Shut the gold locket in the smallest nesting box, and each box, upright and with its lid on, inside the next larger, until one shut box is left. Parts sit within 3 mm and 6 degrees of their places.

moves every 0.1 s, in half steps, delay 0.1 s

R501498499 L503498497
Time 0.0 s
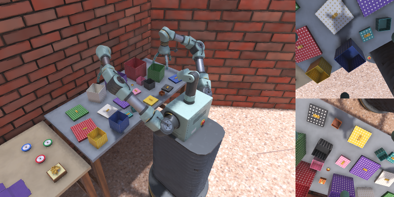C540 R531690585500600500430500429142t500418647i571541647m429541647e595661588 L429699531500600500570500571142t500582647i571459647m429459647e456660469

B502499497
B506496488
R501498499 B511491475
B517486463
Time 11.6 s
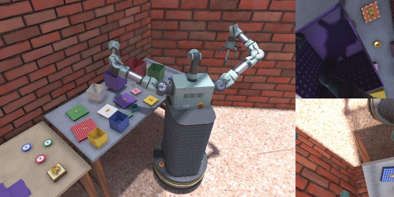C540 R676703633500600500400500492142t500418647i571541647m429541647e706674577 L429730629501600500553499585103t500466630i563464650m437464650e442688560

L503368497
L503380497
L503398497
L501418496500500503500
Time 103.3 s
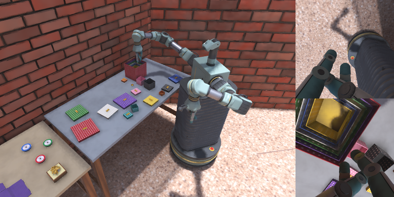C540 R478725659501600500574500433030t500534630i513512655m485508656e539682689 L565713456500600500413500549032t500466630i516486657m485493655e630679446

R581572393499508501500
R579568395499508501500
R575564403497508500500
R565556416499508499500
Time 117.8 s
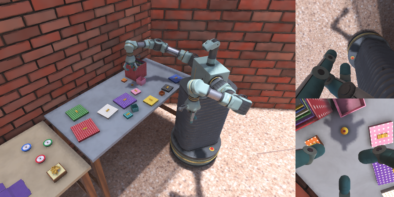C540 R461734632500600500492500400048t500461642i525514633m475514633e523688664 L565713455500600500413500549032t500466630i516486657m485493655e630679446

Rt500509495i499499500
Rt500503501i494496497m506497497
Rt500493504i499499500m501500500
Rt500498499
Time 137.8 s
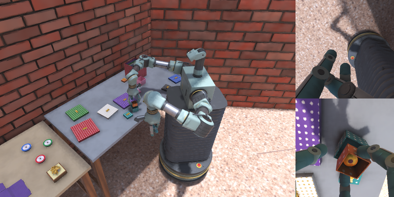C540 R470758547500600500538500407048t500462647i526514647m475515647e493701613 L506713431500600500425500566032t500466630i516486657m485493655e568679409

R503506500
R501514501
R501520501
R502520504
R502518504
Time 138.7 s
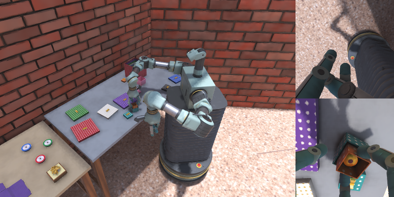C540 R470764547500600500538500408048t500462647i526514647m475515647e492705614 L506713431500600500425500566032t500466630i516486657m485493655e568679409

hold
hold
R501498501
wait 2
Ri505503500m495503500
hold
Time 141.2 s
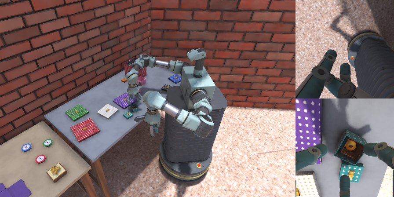C540 R470757547500600500538500407062t500462647i534520647m466520647e493700613 L506713431500600500425500566032t500466630i516486657m485493655e568679409

Rt500490500i507504500m492504500
Rt500481500i515508500m485508500
Rt500477500i521512500m479512500
Rt500474500i523514500m477513500
Rt500473499i523513499m477513499
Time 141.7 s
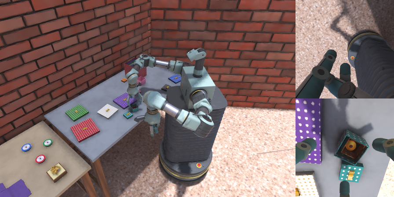C540 R470757547500600500538500407101t500441647i551529647m449529647e493700613 L506713431500600500425500566032t500466630i516486657m485493655e568679409

Rt500484500i514508500m486508500
Rt500493500i509505499m492505499
Rt500497500m496502500
Rt500496500
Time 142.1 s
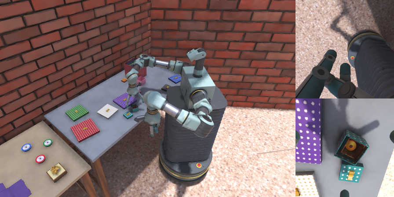C540 R470757547500600500538500407142t500421647i570540647m431540647e493700613 L506713431500600500425500566032t500466630i516486657m485493655e568679409

Rt500497499m499501500
R511500494499492499500t500500499
R525504482496480499500t500501500
R547510462494462497500
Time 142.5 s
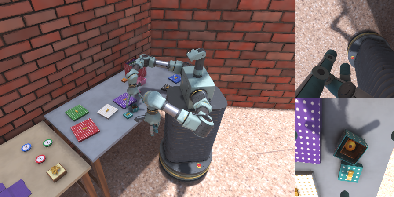C540 R471757546501600500540500408142t500418646i571541647m429541647e493700613 L506713431500600500425500566032t500466630i516486657m485493655e568679409

R566516444493446496500
R573518437491440495500
R570518440491442495500
R555518453493454493500
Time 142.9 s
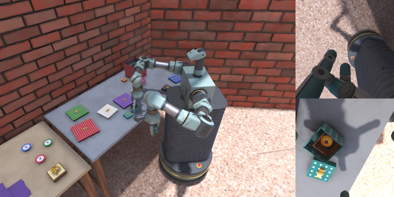C540 R481760537504600496565495425142t500418647i571541647m429541647e492702609 L506713431500600500425500566032t500466630i516486657m485493655e568679409

R541520465496466496500
R526528481497480497500
R514536491
R506536500
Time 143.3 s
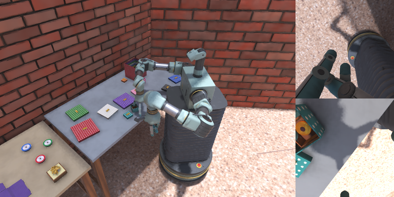C540 R487764531507600495579492439142t500418647i571541647m429541647e491706604 L506713431500600500425500566032t500466630i516486657m485493655e568679409

R503530503
R500518506
R498508511
R495500517
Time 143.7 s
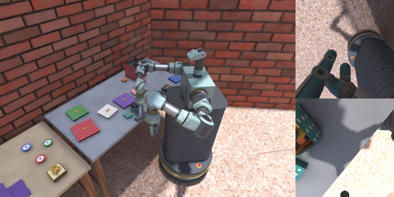C540 R488769531507600495579491439142t500418647i571541647m429541647e491710604 L506713431500600500425500566032t500466630i516486657m485493655e568679409

R495498520
R496498516
hold
R501498501
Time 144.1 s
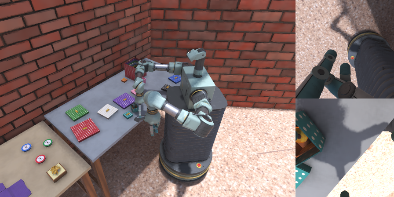C540 R487769533507600495579491439142t500418647i571541647m429541647e491710606 L506713431500600500425500566032t500466630i516486657m485493655e568679409

R505496494
R507496490
R508496488
R505498491
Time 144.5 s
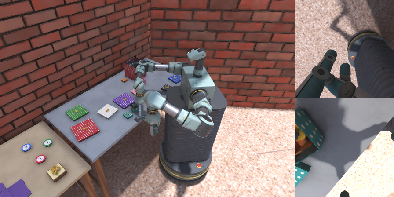C540 R487769532507600495579491439142t500418647i571541647m429541647e491710606 L506713431500600500425500566032t500466630i516486657m485493655e568679409

R504498496
hold
hold
R499502501
R496504502
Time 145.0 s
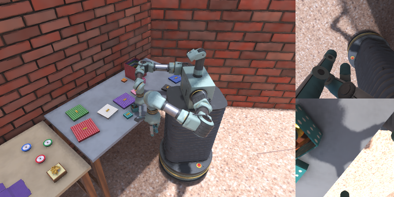C540 R487769531507600495579491439142t500418647i571541647m429541647e491710604 L506713431500600500425500566032t500466630i516486657m485493655e568679409

R496508502
R499508501
hold
R503502503
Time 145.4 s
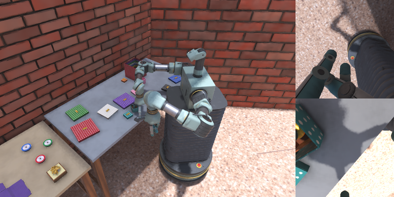C540 R486771531507600495579491439142t500418647i571541647m429541647e491711604 L506713431500600500425500566032t500466630i516486657m485493655e568679409

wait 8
R501500501
R503500503t500501499
R506500503
R507500504
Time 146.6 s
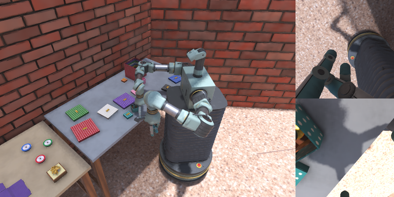C540 R487771531507600495579492439142t500418646i571541647m429541647e491711604 L506713431500600500425500566032t500466630i516486657m485493655e568679409

R509498505
Rt500501501
hold
hold
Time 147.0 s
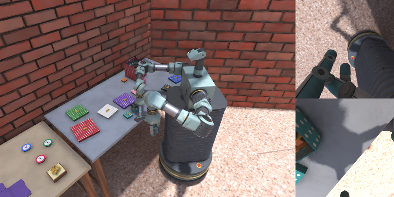C540 R488771531507600495579492439142t500418646i571541647m429541647e491711605 L506713431500600500425500566032t500466630i516486657m485493655e568679409

Rt500501501
hold
Rt500501501
R501490501
R501476501
R501454501499500499500
R501432501
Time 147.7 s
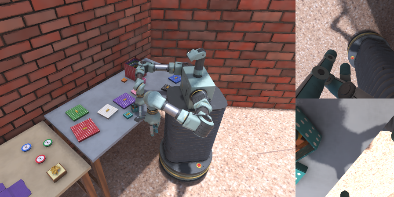C540 R488770531507600495579492439142t500419647i571541647m429541647e491710605 L506713431500600500425500566032t500466630i516486657m485493655e568679409

R496432507t500499500
R489450512
R484476518
R485496516
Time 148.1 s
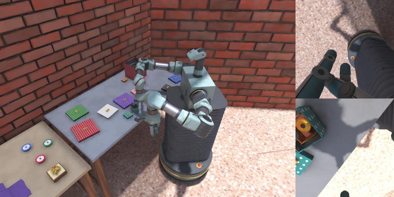C540 R487760532507600494579491439142t500418647i571541647m429541647e491704605 L506713431500600500425500566032t500466630i516486657m485493655e568679409

R489504512
hold
hold
hold
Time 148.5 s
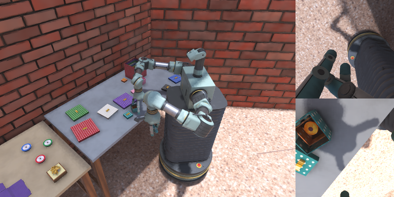C540 R484760534507600494579491439142t500418647i571541647m429541647e492703607 L506713431500600500425500566032t500466630i516486657m485493655e568679409

R507502498
R512508493
R515522490
R514534491
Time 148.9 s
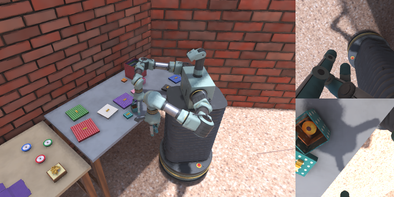C540 R485761533507600494579491439142t500418647i571541647m429541647e491704606 L506713431500600500425500566032t500466630i516486657m485493655e568679409

R510544495
R506546500
R503536503
R503526503
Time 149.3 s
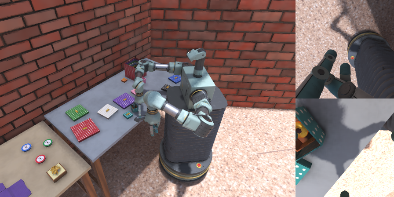C540 R486769532507600494579491439142t500418647i571541647m429541647e491708605 L506713431500600500425500566032t500466630i516486657m485493655e568679409

R501512501
hold
hold
Rt500501500
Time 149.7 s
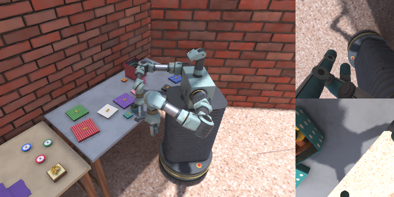C540 R486771532507600495579491439142t500417647i571541647m429541647e491711605 L506713431500600500425500566032t500466630i516486657m485493655e568679409

hold
hold
Rt500501500
R503500503
Rt500502500
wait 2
R506500500
R507500498
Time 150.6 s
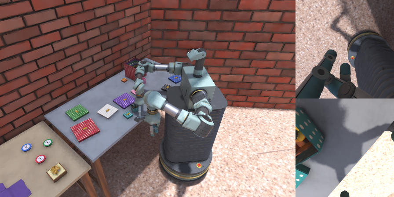C540 R486771532507600495579491439142t500418646i571541647m429541647e491711605 L506713431500600500425500566032t500466630i516486657m485493655e568679409

R510498498
R507498498t500502501
R506498500
hold
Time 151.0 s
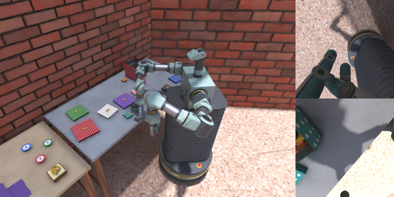C540 R487771531507600495579492439142t500418646i571541647m429541647e491711605 L506713431500600500425500566032t500466630i516486657m485493655e568679409

Rt500502501
hold
Rt500502501
R501498501500500500500
R501488501
R501474501
R503452503
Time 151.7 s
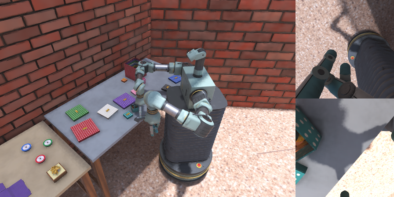C540 R488771531507600495579492439142t500419647i571541647m429541647e491710604 L506713431500600500425500566032t500466630i516486657m485493655e568679409

R502432504t500499500
R496434507
R488452513
R484478515
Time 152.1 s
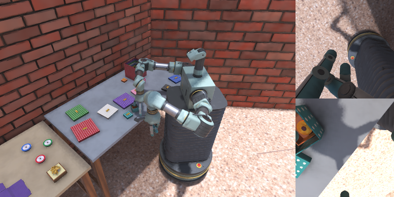C540 R487762531507600495579492439142t500419647i571541647m429541647e491704605 L506713431500600500425500566032t500466630i516486657m485493655e568679409

R484496515
R489506512
hold
hold
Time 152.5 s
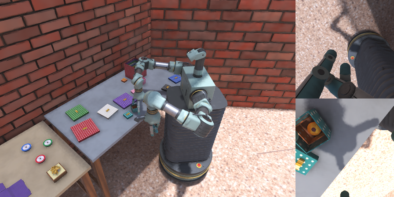C540 R484760534507600495579491439142t500419647i571541647m429541647e492703606 L506713431500600500425500566032t500466630i516486657m485493655e568679409

hold
R504498501
R513500495
R521504487
R526512484
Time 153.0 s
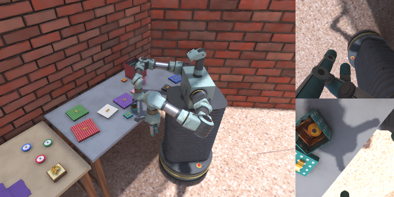C540 R485761534507600495579491439142t500419647i571541647m429541647e491703606 L506713431500600500425500566032t500466630i516486657m485493655e568679409

R522520485
R515530492
R507538498
R504538501
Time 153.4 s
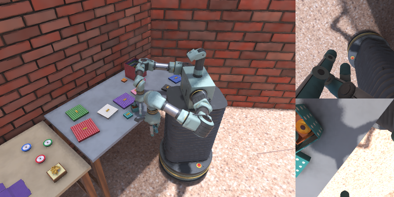C540 R488764531507600495579492439142t500419647i571541647m429541647e491706604 L506713431500600500425500566032t500466630i516486657m485493655e568679409

R503532503
R503524503
R501514501
R501506501
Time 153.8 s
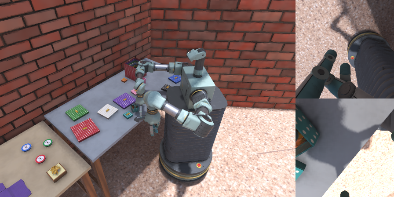C540 R488770531507600495579491439142t500419647i571541647m429541647e491710604 L506713431500600500425500566032t500466630i516486657m485493655e568679409

R501502501
hold
Rt500499499
hold
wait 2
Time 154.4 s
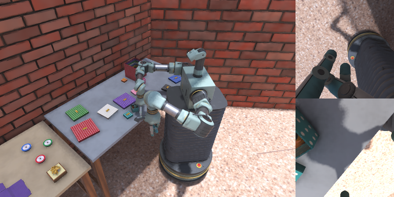C540 R488771531507600495579492439142t500418646i571541647m429541647e491711604 L506713431500600500425500566032t500466630i516486657m485493655e568679409

hold
R501500501
Rt500500501
R500502503
R499502504499500499500t500501501
R496502507
R495502509t500501500
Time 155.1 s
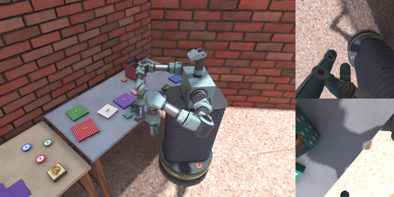C540 R488771531506600495579492439142t500418647i571541647m429541647e491711604 L506713431500600500425500566032t500466630i516486657m485493655e568679409

hold
hold
hold
hold
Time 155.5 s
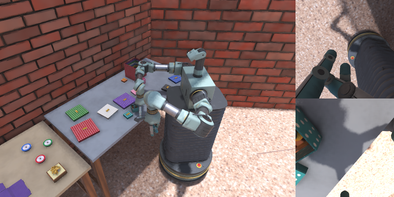C540 R487772531506600495579492439142t500417646i571541647m429541647e491711604 L506713431500600500425500566032t500466630i516486657m485493655e568679409

R501496501500500500500t500502501
R502484504499500499500
R502466504t500502501
R502444504t500501500
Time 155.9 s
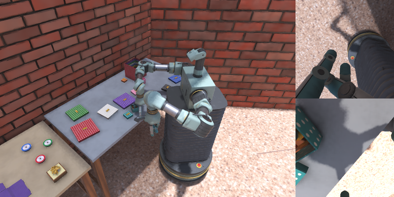C540 R487771532506600495579492439142t500418647i571541647m429541647e491710604 L506714431500600500425500566032t500466630i516486657m485493655e568679409

R500428503
R493438507t500499499
R486460515
R485486516t500499500
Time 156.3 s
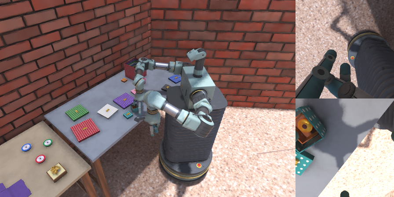C540 R486760532507600495579491439142t500419647i571541647m429541647e491704605 L506713431500600500425500566032t500466630i516486657m485493655e568679409

R486500515
R492506509
hold
hold
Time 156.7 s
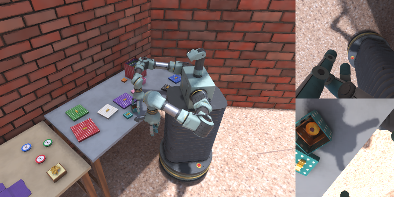C540 R484760534507600494579491439142t500418647i571541647m429541647e492703607 L506713431500600500425500566032t500466630i516486657m485493655e568679409

hold
R494498524500492500500t500504500i496498500m504498500
R485500551500482500500t500512500i489494500m510494500
R469500589501468501500t500512500m510494500
R459502617500456503500t500510500i490494500m509495500
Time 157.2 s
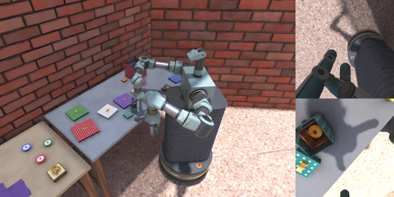C540 R483761537507600495581491442137t500423647i566538647m434538647e492703610 L506714431500600500425500566032t500466630i516486657m485493655e568679409

R451502640500448503500t500506500i490494500m509495500
R447504650500444503500t500505500i490494500m509495500
R447504653502442504500t500505500i490494500m509495500
R446504652502440504500t500507500i490494500m509495500
